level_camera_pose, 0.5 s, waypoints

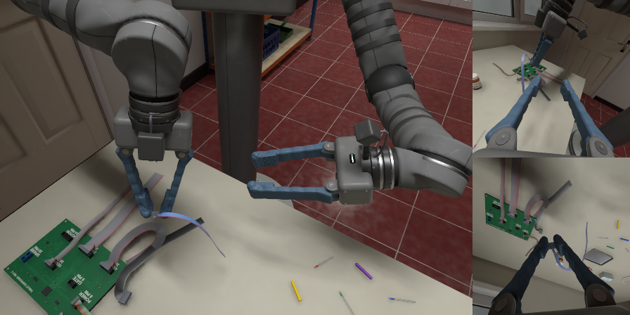R -132 418 304, -13 96 -23, 99 14 4, 11. L 34 385 343, -96 24 15, 14 -7 99, 44. Camera 593, -1 71 70, 100 1 0
R467605326487596477599514504011 L509596336404524515514493599044

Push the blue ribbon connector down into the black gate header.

R459595335517597485563478425007 L477594343403524498499507600044
